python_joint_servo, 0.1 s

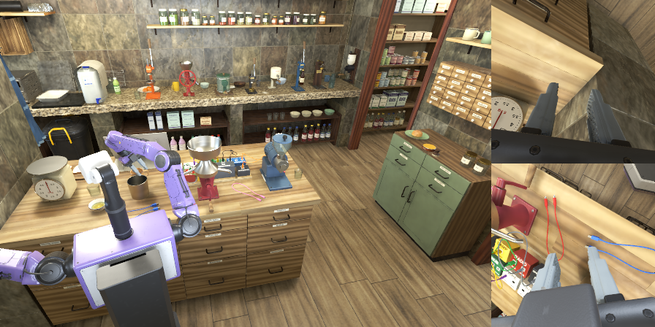R joints 142 1 42 63 87 136 -42, 524 -134 314, -11 -42 -90, -42 84 -34, 37. L joints 148 66 33 75 -47 -86 30, 570 548 213, 36 4 -93, -10 100 1, 38. Torso joints 761. Base. Camera -806 -64 1128, 75 -39 -53, -45 -89 1
right.servo_j([2.473, 0.018, 0.725, 1.096, 1.518, 2.379, -0.725])
right.gripper.move(0.037)
left.servo_j([2.577, 1.155, 0.585, 1.311, -0.828, -1.505, 0.520])
left.gripper.move(0.038)
torso.move(0.761)
base.move(0.000, 0.000, 0.000)

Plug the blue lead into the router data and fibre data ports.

right.servo_j([2.443, 0.006, 0.700, 1.152, 1.510, 2.310, -0.340])
left.servo_j([2.576, 1.156, 0.584, 1.313, -0.830, -1.503, 0.520])
torso.move(0.762)
